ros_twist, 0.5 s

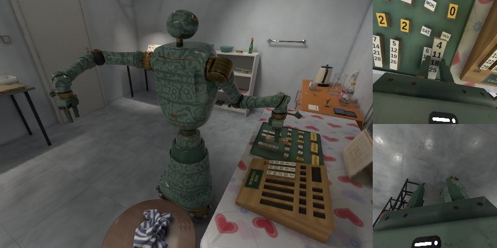R 531 -413 924, 0 0 -100, -81 -58 0, 55. L -25 552 844, -2 14 -99, 100 8 -1, 24. Base. Camera 899 615 1369, -72 -50 -48, -57 82 -1

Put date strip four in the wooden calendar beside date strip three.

right_twist: {linear: {x: 0.000, y: 0.000, z: 0.000}, angular: {x: 0.00, y: 0.00, z: 0.00}}
right_gripper: {position: 0.056}
left_twist: {linear: {x: 0.241, y: 0.049, z: 0.017}, angular: {x: 0.12, y: 0.02, z: -0.01}}
left_gripper: {position: 0.014}
cmd_vel: {linear: {x: 0.000, y: 0.000}, angular: {z: 0.000}}
